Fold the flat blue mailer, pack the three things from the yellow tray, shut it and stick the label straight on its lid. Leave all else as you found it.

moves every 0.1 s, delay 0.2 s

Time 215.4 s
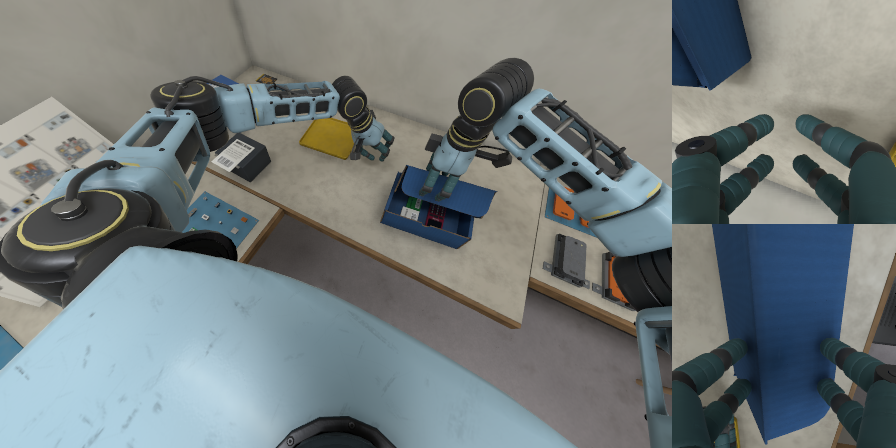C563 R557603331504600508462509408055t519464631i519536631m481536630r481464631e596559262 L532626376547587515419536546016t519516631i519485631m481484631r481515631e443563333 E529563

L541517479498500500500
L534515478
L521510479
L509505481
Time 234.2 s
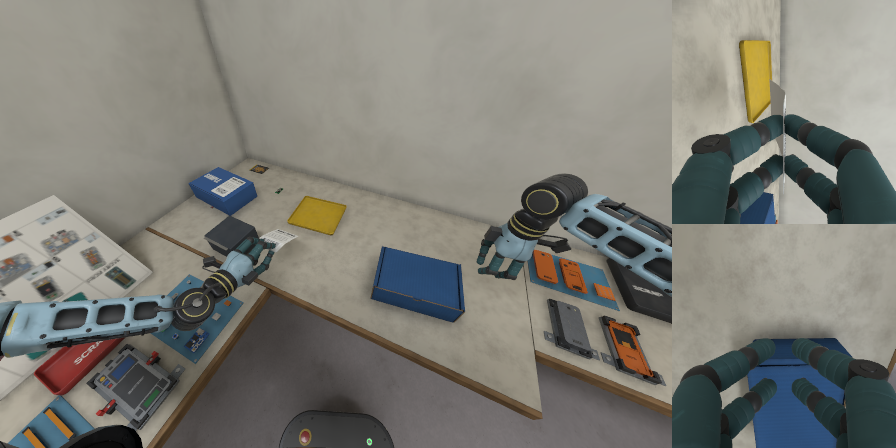C546 R594616326500600500469500405012t519486631i519514631m481514631r481486631e623561255 L456618345539524589510403522000t519505631i519495630m481495630r481506630e378561263 E503546

L578500508500495500500e562522559
L577499504500496500500e566521550
L575499498500496500500e565521539
L572498492499497500500e565520530
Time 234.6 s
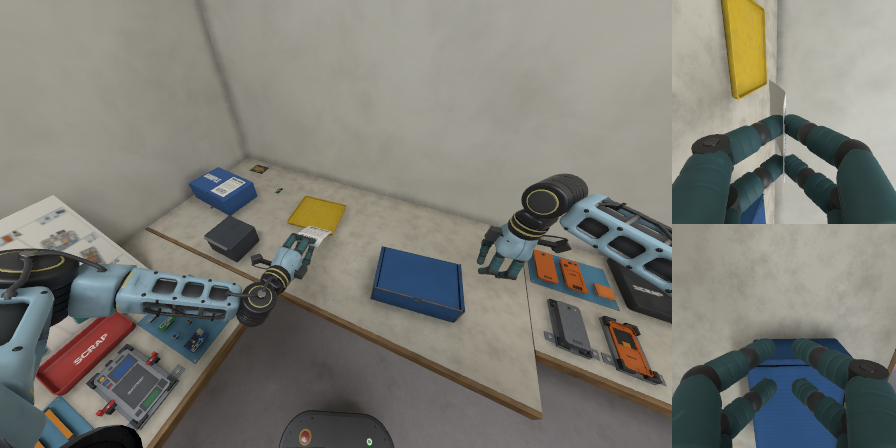C546 R594616326500600500469500405012t519486631i519514631m481514631r481486631e623561254 L479619348534523591509403522000t519505631i519495630m481495630r481506630e395568286 E503546

L568498486e562519521
L564498482498499500500e559517514
L559498478e556515509
L555498474498500500500
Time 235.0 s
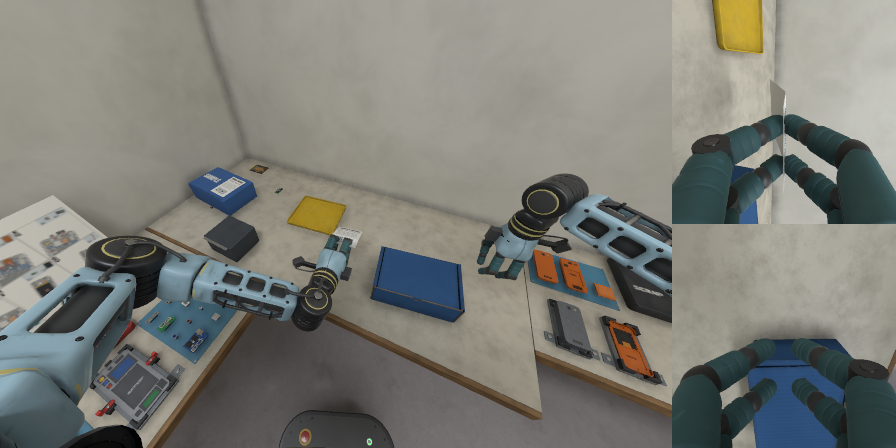C546 R594616326500600500469500405012t519486631i519514631m481514631r481486631e622561254 L507618346530524592508403523000t519505631i519495630m481495630r481506630e417576297 E503546

L552498472498500500500
L550497470498500501500
L550497470498500501500
L549498469497500501500
